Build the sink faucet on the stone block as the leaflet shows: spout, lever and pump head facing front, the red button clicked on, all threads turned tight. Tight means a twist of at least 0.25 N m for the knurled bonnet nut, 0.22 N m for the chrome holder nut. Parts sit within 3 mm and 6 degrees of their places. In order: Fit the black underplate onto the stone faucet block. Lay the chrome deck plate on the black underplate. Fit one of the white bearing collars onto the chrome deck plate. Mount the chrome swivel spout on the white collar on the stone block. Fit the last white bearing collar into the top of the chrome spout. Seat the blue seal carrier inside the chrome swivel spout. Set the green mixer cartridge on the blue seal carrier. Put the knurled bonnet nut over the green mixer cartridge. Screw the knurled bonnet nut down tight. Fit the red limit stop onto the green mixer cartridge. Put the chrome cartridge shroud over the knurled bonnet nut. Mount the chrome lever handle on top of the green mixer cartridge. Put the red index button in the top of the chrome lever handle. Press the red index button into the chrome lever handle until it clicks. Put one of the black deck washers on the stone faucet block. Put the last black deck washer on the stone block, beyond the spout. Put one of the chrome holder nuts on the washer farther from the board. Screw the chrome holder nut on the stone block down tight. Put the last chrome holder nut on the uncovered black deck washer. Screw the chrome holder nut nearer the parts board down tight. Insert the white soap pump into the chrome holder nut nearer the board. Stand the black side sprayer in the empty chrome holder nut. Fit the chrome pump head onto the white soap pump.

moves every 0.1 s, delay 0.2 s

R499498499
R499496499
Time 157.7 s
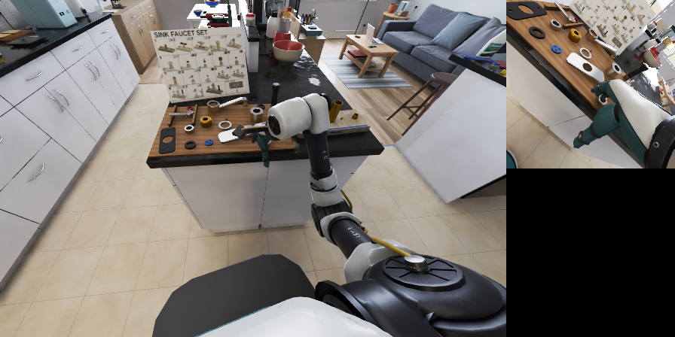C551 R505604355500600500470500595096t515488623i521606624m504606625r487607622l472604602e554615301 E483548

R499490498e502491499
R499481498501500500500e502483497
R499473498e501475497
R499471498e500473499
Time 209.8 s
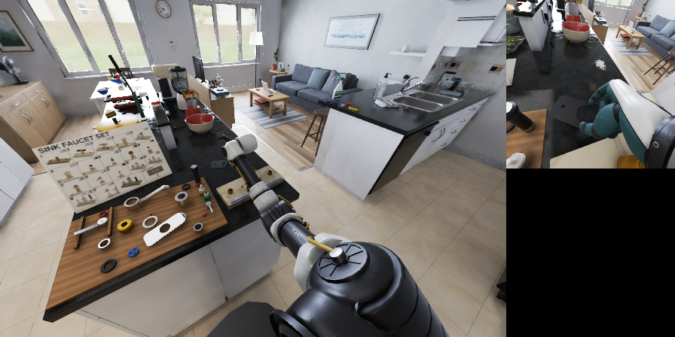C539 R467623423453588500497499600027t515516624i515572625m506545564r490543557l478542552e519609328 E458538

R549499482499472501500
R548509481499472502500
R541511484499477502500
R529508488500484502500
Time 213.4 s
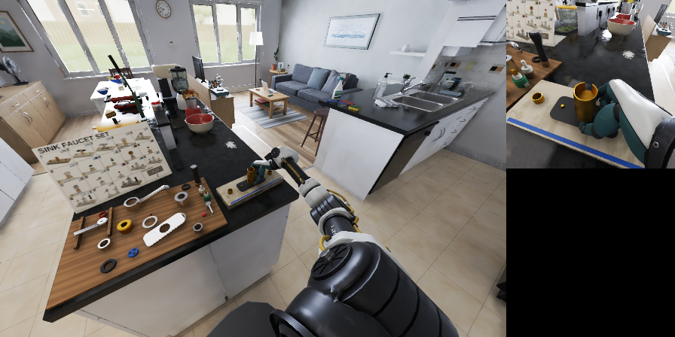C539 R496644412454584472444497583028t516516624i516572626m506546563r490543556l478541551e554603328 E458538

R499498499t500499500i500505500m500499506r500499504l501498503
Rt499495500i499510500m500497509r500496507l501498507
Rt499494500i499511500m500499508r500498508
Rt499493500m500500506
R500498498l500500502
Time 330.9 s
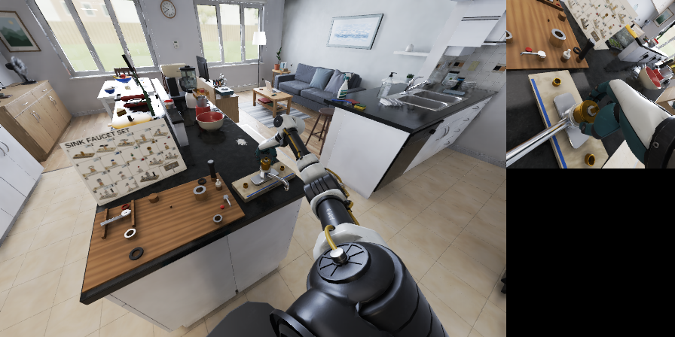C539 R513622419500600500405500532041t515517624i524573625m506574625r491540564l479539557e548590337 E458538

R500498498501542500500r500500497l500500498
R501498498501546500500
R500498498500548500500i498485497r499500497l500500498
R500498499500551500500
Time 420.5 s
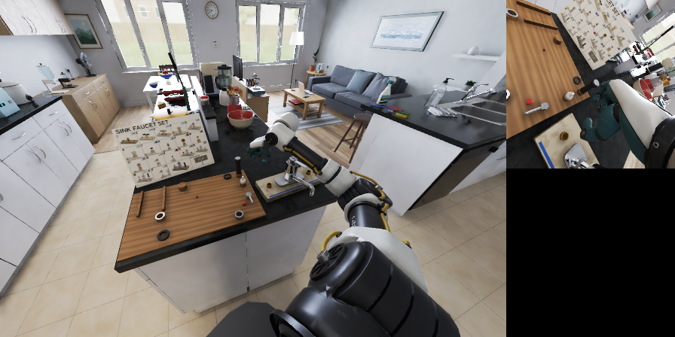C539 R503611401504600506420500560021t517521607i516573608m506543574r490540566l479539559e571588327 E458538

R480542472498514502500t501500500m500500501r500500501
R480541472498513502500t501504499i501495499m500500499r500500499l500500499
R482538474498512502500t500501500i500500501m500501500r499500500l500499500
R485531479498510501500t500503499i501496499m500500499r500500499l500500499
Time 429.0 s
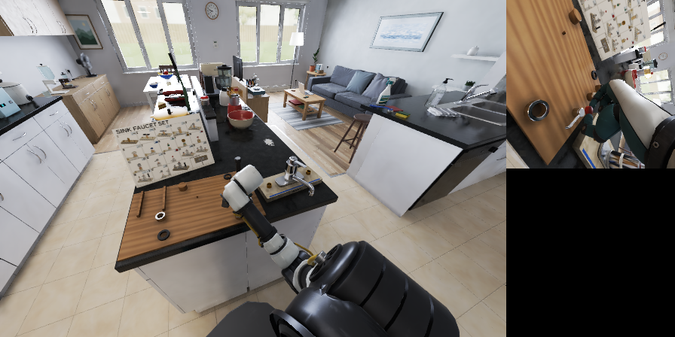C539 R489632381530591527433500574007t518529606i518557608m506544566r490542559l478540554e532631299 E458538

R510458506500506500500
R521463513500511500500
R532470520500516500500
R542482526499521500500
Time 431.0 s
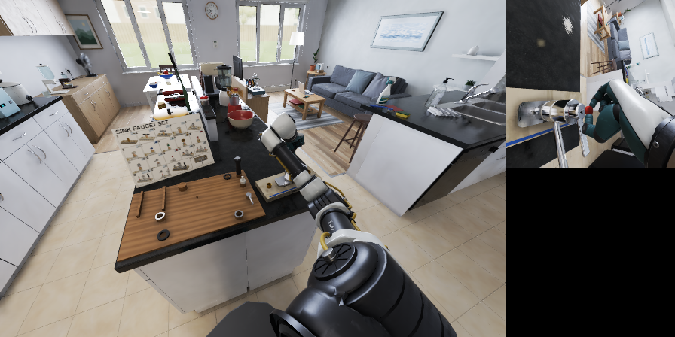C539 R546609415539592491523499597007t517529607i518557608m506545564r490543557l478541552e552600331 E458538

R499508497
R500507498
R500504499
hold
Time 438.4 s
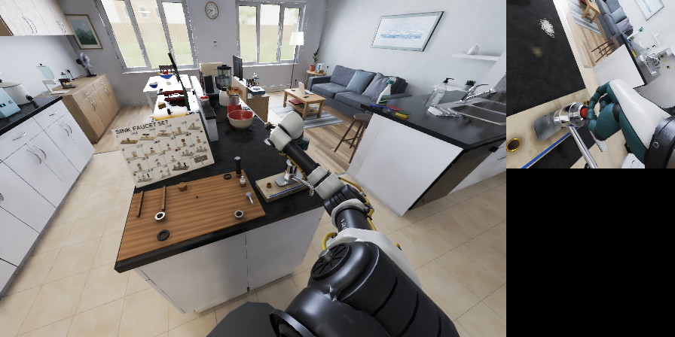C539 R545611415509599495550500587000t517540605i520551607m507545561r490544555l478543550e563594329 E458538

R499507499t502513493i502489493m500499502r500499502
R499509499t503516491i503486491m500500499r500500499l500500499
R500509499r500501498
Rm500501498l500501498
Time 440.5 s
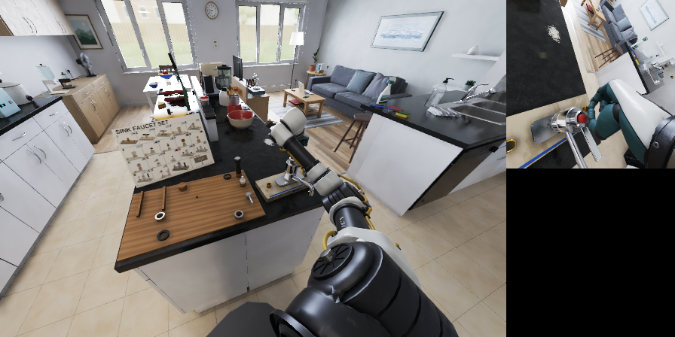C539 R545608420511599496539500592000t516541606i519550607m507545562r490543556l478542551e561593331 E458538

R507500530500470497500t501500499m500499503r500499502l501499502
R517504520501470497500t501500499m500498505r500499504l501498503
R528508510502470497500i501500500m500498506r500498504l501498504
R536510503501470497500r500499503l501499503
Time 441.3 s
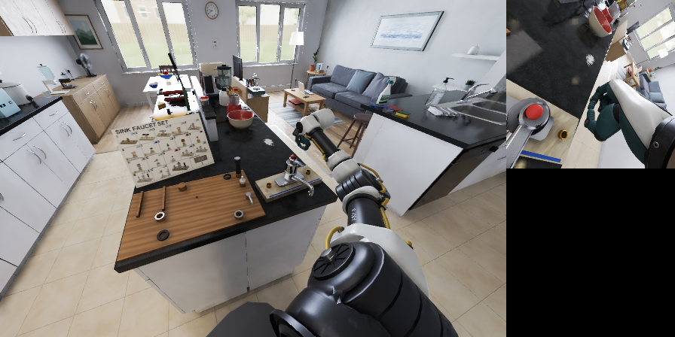C539 R560614435518598507461501592000t517539605i520552607m507544567r490541559l478540554e568582331 E458538

R503500498500497500500t502514492i501488491m500500497r500501497l500501498
Rt502508496i499494496r500501497
Rt502503498i501497498
Rt502499500i501501500m500500497r500501498l500501498
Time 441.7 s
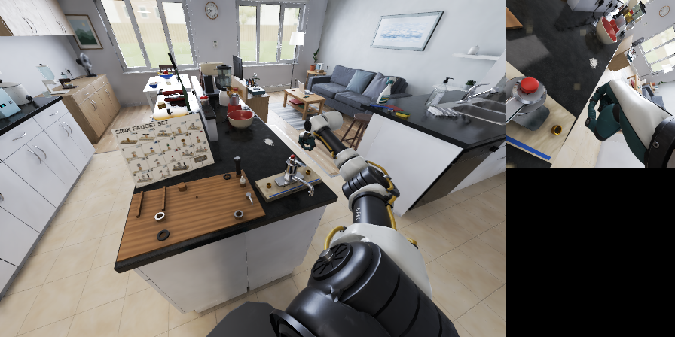C539 R564615435518598510452500588000t516541605i520550607m507544566r490542559l479541553e572579330 E458538

Rt502498500m500501499r500500499l500500499
R500498497m500500501r500499501l501499501
R500498496m500500503r500499502l501499502
Rt501506497i501495497m500499504r500499503l501499503
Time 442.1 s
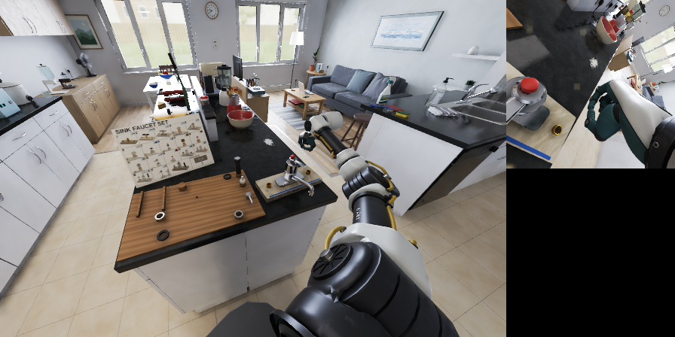C539 R564615435518598510452500588000t517539605i520552607m507545563r490543557l478542551e572579330 E458538

Rt502513493i502489492m500500502r500500501l500500501
Rt502515491i502487490m500500499r500501499l500500499
Rt502510494i501492494m500500497r500501497l500501498
Rt502504497i502496497l500501498
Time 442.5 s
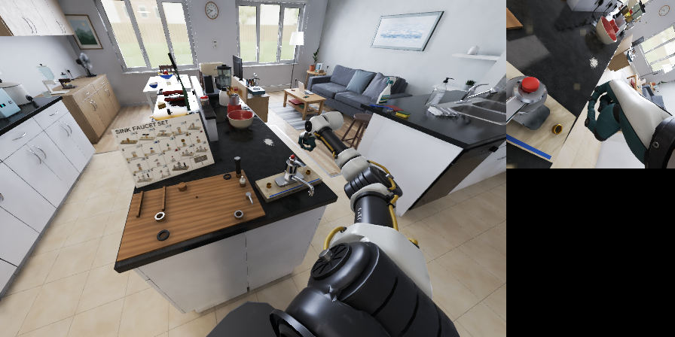C539 R565615435518598510452500588000t517541604i520550606m507544567r490542559l478540554e573578330 E458538

R495495497501504500500t502502498i502498498r500500499l500500499
R488488497502510501500t501493501i500508501m499500504r500499502l500500502
R478480497503518502500t499484502i497517502m499499507r500498507l500499504
R470475498504526503500t499483501i497520502m500498508r500499505l501498507
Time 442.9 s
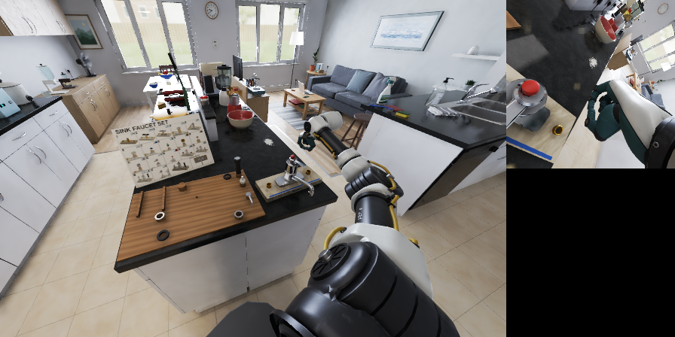C539 R563614435518598510455499589000t517540604i522551606m507544564r490542557l478541552e573578330 E458538

R465473498505530503500t499487501i498515501m500500506
R464474499505532503500i498506500r500500502
R468480493505532502500t500498501r500500502l500500502
R476489483506532501500t501500501i499499500r500500502
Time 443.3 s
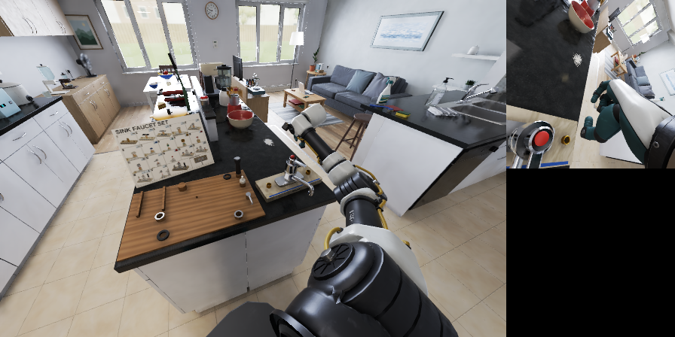C539 R552605435517598509490492599019t516523605i519571608m506543573r490541563l479539558e567584331 E458538

R487496473506532500500t500501501r500500502
R495499467506532499500
R498502465505531499500t500501500i500499500r500499501
R497507464505531499500
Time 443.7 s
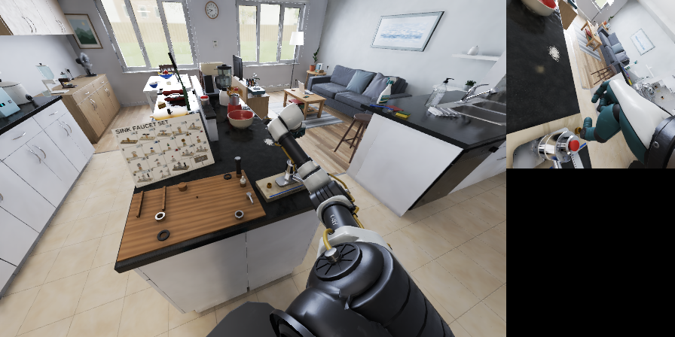C539 R544601428519598510534484593019t517522606i517571608m506543574r490541565l478539560e553594333 E458538

R497513470504525499500t500501500
R498519481502516499500t500501500
R500517490500508499500
hold
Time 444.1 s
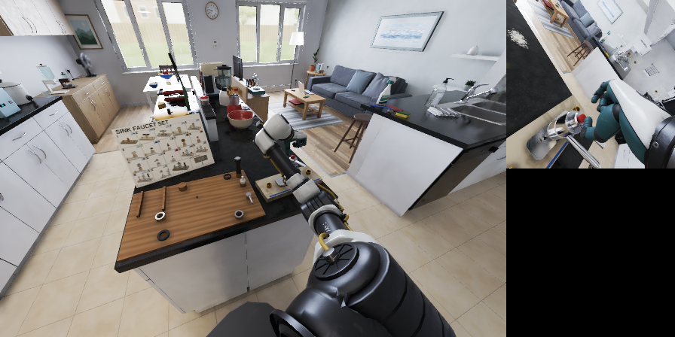C539 R543605416523597509566477572018t517523606i517570608m506543574r490540566l478539560e547602331 E458538

R500501498500501500500
hold
hold
hold
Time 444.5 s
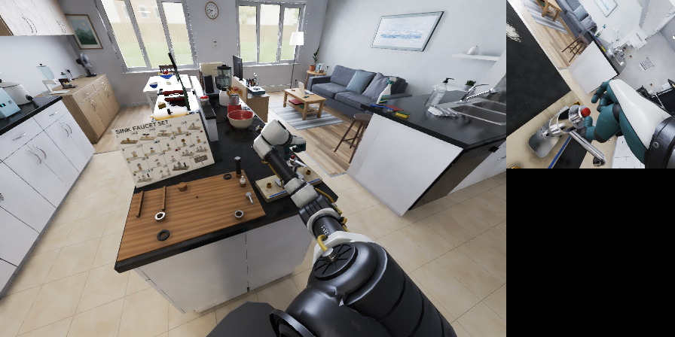C539 R543609414524597508569477569017t517524606i517570608m506543574r490540566l478539560e546605329 E458538

hold
hold
R500498500
hold
R499498499
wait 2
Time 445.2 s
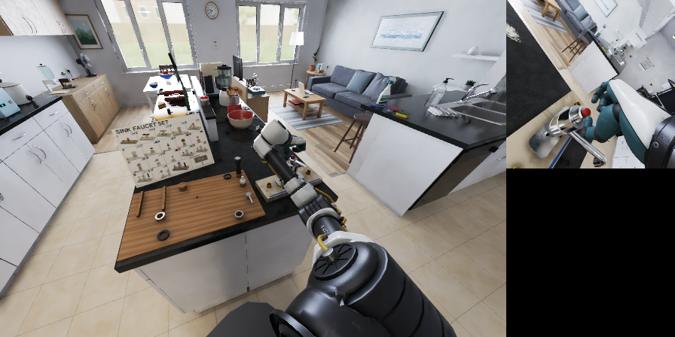C539 R543609415524597508569477569017t517524606i517570608m506543574r490540566l478539560e546605329 E458538

R501504498
R502509498
R503510499
R502508499
R501504499
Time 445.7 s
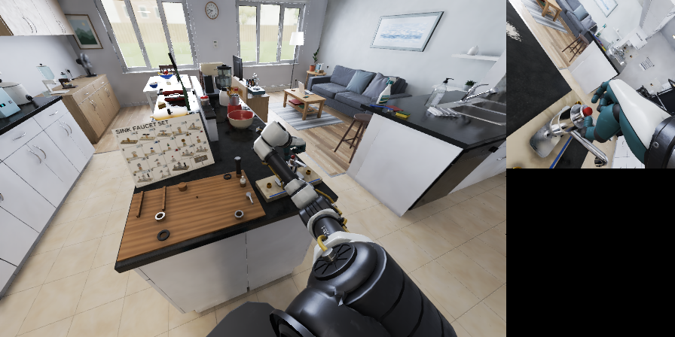C539 R544611414524597508569477569017t517524606i517570608m506543574r490540566l478539560e547606328 E458538

hold
hold
hold
hold
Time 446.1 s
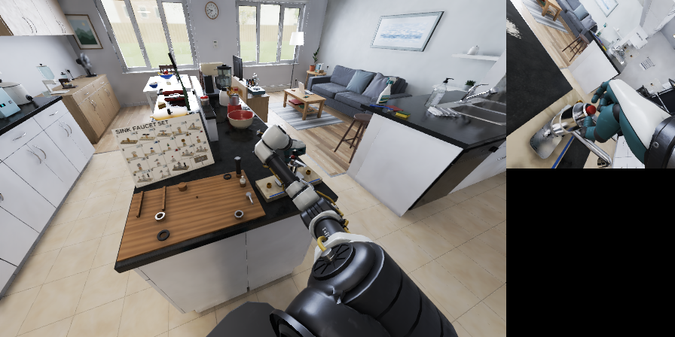C539 R544614415524597508569477569017t517524606i517570608m506543574r490540566l478539560e547606327 E458538

R500498498
hold
R500497498
hold
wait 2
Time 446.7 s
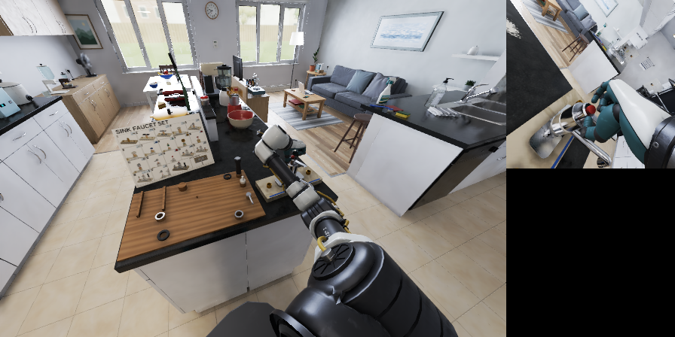C539 R544614414524597508569477569017t517524606i517570608m506543574r490540566l478539560e548606327 E458538

Rt501504500i500495500
hold
Rt501504500i500495500
Ri500495500
Rt500502500i501495500
Rt500497500i501495500
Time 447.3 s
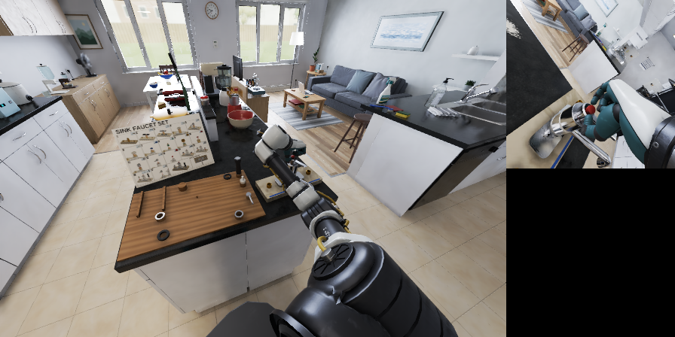C539 R544613414524597508569477569012t517528606i517566608m506543574r490540566l478539560e548606327 E458538

Ri501495500
Ri500495500
Ri500495500
Ri500495500
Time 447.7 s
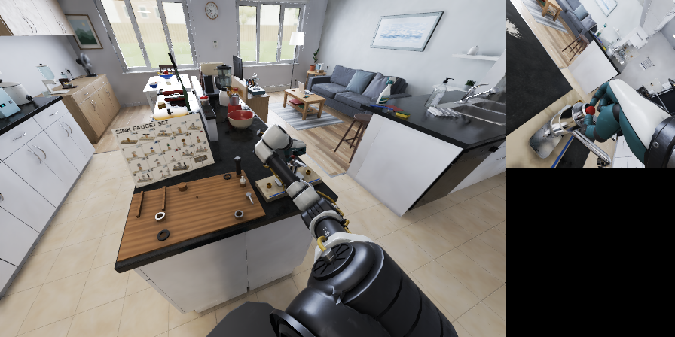C539 R544613414524597508569477569010t518526606i519559608m506543574r490540566l478539560e548606327 E458538

Ri501494500
Rt499501500i500499499
Rt500504499i501498498m500500499r500500499l501500499
Rt500506498i501496497m500500497r500500497l501500497
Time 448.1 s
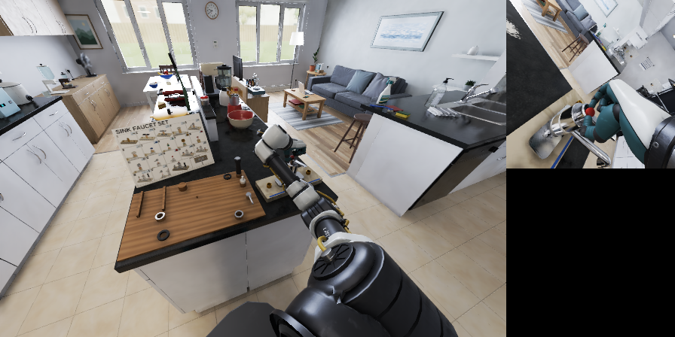C539 R544613414524597508569477569009t518525607i519556609m506543574r490540566l478539560e548606328 E458538

hold
Ri500494498m500500497r500500497l501500497
R500499499m500500497r500500497l501500497
Rm500500497
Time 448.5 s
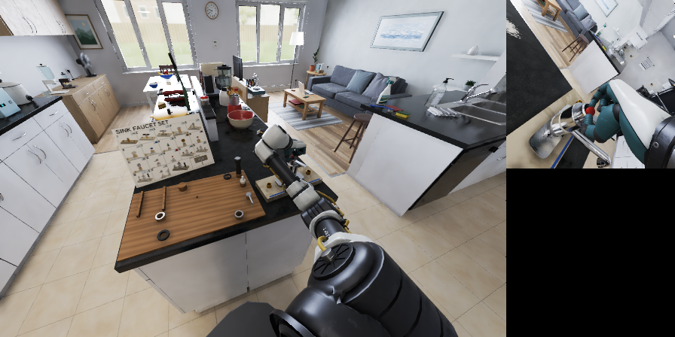C539 R544613414524597508569477569006t518529606i519556608m506543571r490540563l479539558e548606328 E458538

Ri501494497m500500497r500500497l500500498
Rm500500497r500501497l500500498
R500497499500500501500
R499494499499500502500m500500497r500501498l500501498
R500492499498499505500
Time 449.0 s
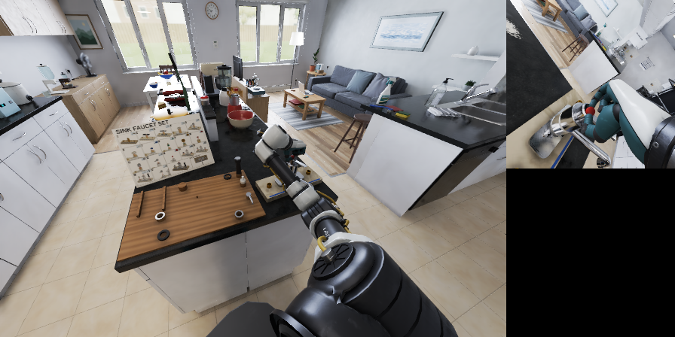C539 R544613414524597508569477569006t518529606i518556608m506544567r490540559l479539554e548606328 E458538

R502492499497499508500
R504493500496498512500m500501498r499501499l500501499
R504495501496498514500
R504495501496498512500
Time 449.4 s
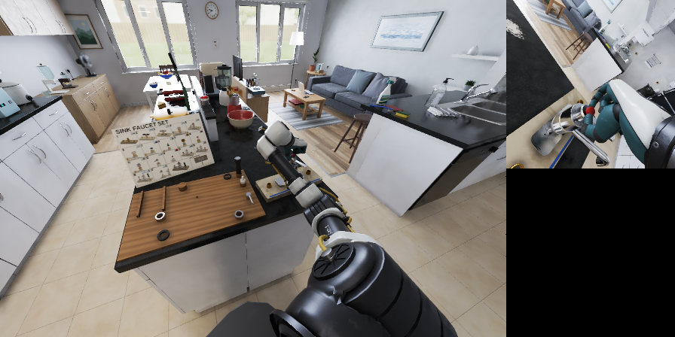C539 R544612414518598505570484570006t518529606i518557608m506544564r491541557l479540552e551603329 E458538

R502496500497499509500r500502499l500501499
R500496499
hold
hold
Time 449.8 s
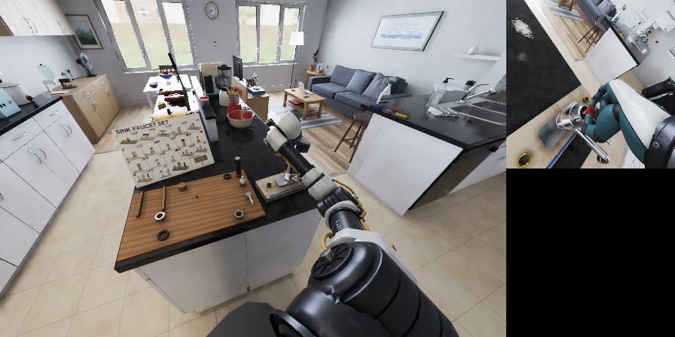C539 R545611415501600500569499572006t518529606i518557608m506545563r490542556l478541551e559596330 E458538

hold
hold
R501502499
R500505499
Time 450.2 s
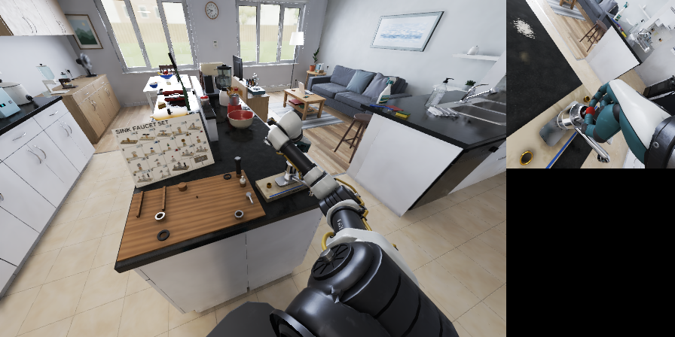C539 R545610415500600500569500572006t518529606i518557608m506545563r490543556l478542551e560596330 E458538

R500505499
R499503499
R499502499
R499502499
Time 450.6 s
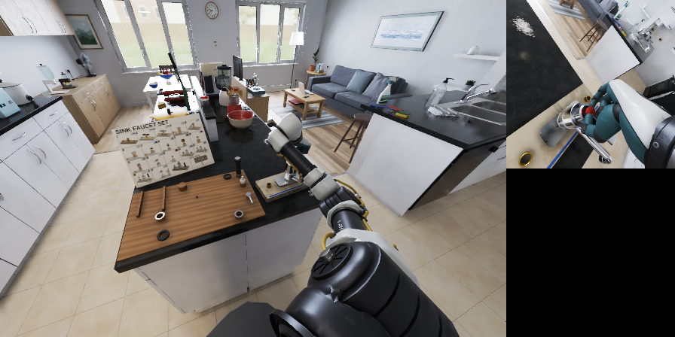C539 R545613415500600500570500572006t518529606i518557608m506545563r490543556l478542551e560596329 E458538

hold
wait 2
Rt500501499i501497498
Rt499500500i500499500
Rt500498500i500502500
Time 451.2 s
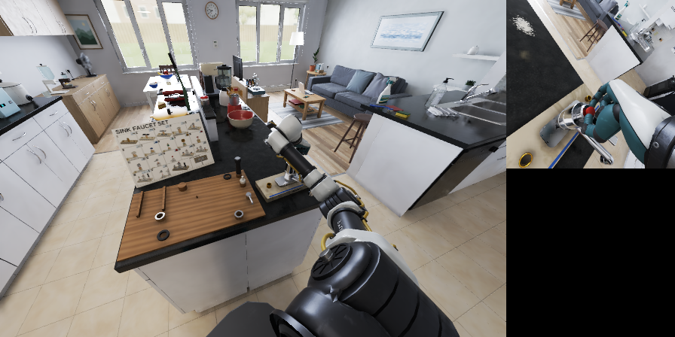C539 R545614415500600500569500572006t518529606i518557608m506545563r490543556l478542551e560597329 E458538

Rt499495500i499504500
Rt500493501i499511499m500499503r500499502l500499501
Rt499495500i499510499m500499506r500497504l501497503
Rt500501500i499506499m500500507r500499505l500499504
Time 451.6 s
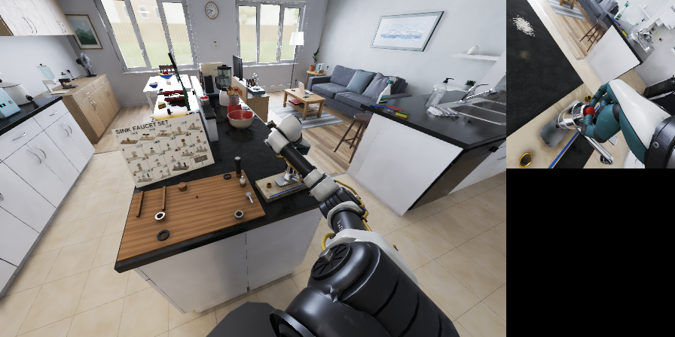C539 R545614415500600500569500572010t517527606i518559609m506545563r490543556l478542551e560597329 E458538

Rt500505500i500501500m500500506r500499503l500499503
R500496498i500499500m500500506r500500502l501500505
R500491498r500500502
R500487497r500500502l501499504
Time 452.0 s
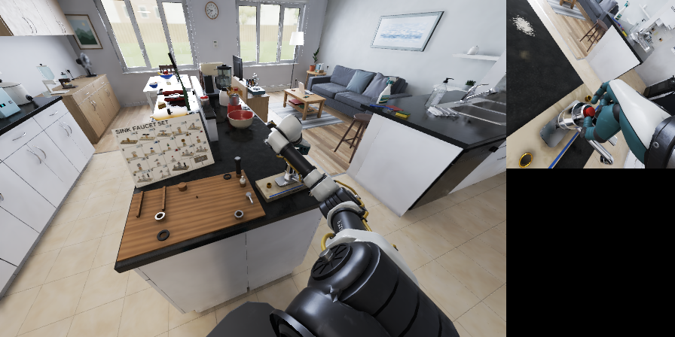C539 R545614415500600500569500572016t517524607i517568608m506544570r490541561l478540554e560597329 E458538

R500486497r500500502l500500502
R500489498t500500499r500500502
Rr500500502
R499497498r500500502
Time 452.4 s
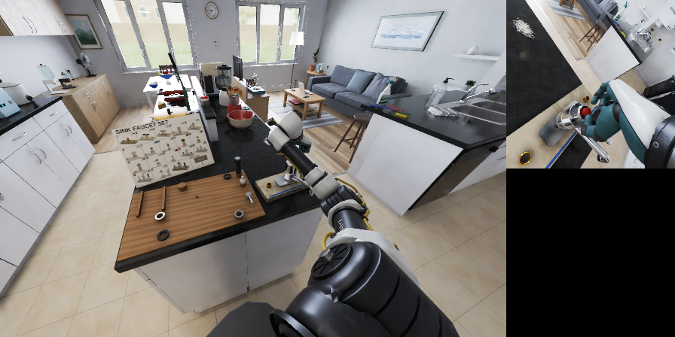C539 R545610415500600500569500572013t517527607i517567608m506544574r490541563l479539559e561595330 E458538

hold
Rr500499501
Rt501505500i501495500
hold
Rt500504500i500495500
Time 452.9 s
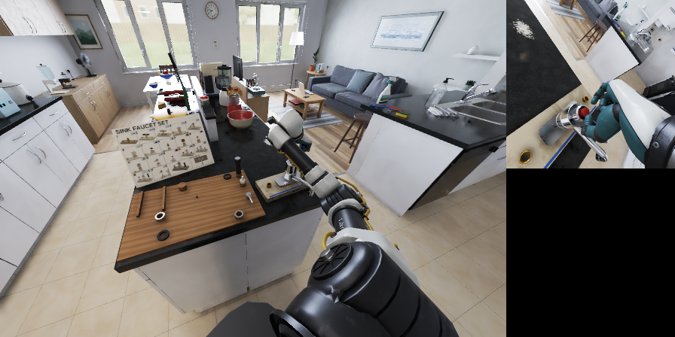C539 R545609414500600500570500572013t517527606i517567608m506544574r490541566l479539559e561595330 E458538

Ri500495500
Rt500501500i501495500
Rt500501500i501495500
Rt500503500i500495500
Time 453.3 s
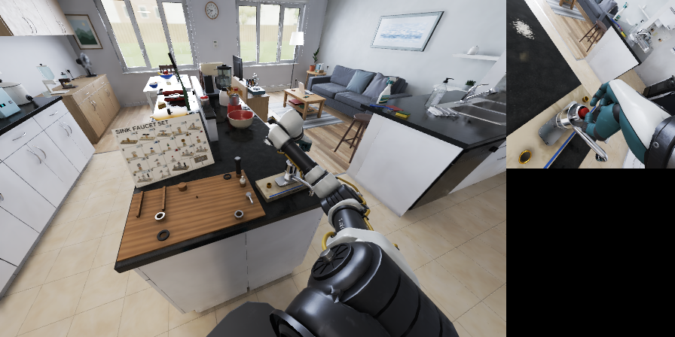C539 R545609414500600500569500572005t517532606i518562608m506544574r490540566l479539559e561595330 E458538

Rt500504500i500495500
Ri500495500
Rt500503500i501495499
Rt500503500
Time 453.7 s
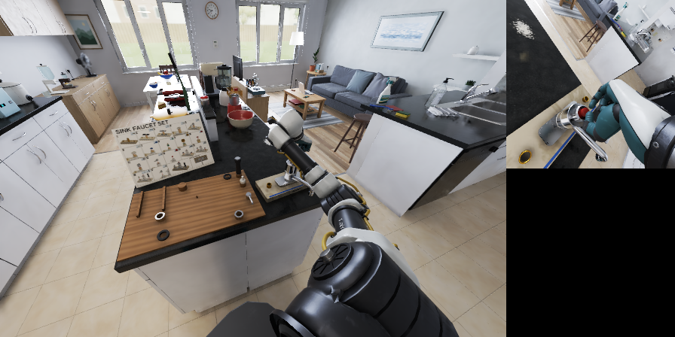C539 R545609414500600500569500572000t518535606i519555608m506544574r490540566l479539559e561595330 E458538

Rt500503500i500498500
R500499499t500504500
R500502499t500504500
R500505499t500502499
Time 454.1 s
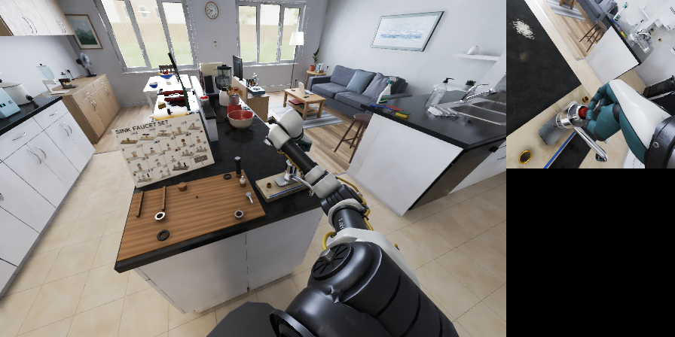C539 R545609414500600500569500572000t518538607i519551608m506544574r490540566l479539559e561595330 E458538

R499506499t501502498i501497498m500500499r500500499l500500499
R499504499m500500497r500500497l500500498
R499504499l500500497
R499505498t500502499m500500497r500500497
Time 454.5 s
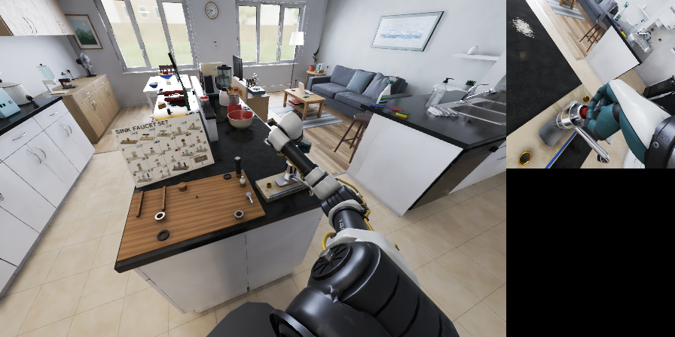C539 R546611415500600500569500572000t518540606i519551608m506544573r490540565l479539559e561595329 E458538

R499506498t501508496i501493496m500500498r500501498l500501498
R499507499t501514492i502487492m500500497r500501498l501501498
R499507499t502516490i503485490m500500497r500500497l501501498
Rm500500497r500500497l501501498
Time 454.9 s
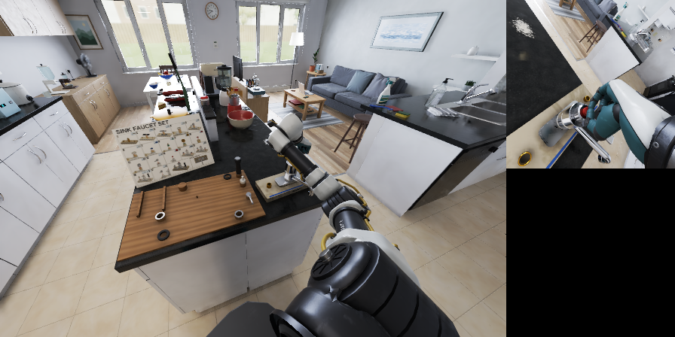C539 R546612415500600501570499572000t518540605i520550606m507544569r490541562l478540556e561596329 E458538

Rm500500497l500500498
Rm500500497r500501497l500500498
Ri503486491m500500497l500500498
R499503498m500501498
